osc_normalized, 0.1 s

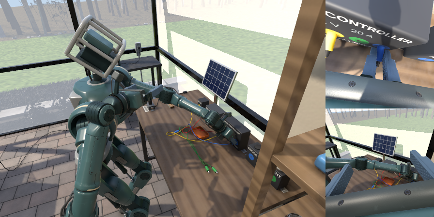R 274 -206 1283, 52 85 -7, 84 -50 18, 110. L 688 -25 856, 61 4 -79, 35 -91 22, 13. Base. Camera 354 -821 1575, -4 85 -52, 100 1 -6

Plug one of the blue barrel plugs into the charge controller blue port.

[0.000, 0.000, 0.000, 0.000, 0.000, 0.000, -1.00, -0.002, -0.003, 0.000, 0.001, -0.004, 0.002, 0.50, -0.002, 0.000, -0.001]
